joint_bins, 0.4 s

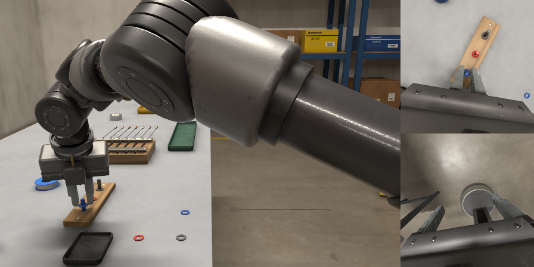R joints 147 -14 -126 88 -35 56 -158, 452 68 984, 0 0 -100, 0 -100 0, 110. L joints -31 121 -5 58 -41 40 107, 477 801 888, 36 10 -93, 26 -97 0, 16. Torso joints 534. Camera -122 555 1175, 97 3 -26, 2 -100 -1

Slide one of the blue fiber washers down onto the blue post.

128 128 128 128 128 128 128 255 127 126 129 131 129 123 129 73 128
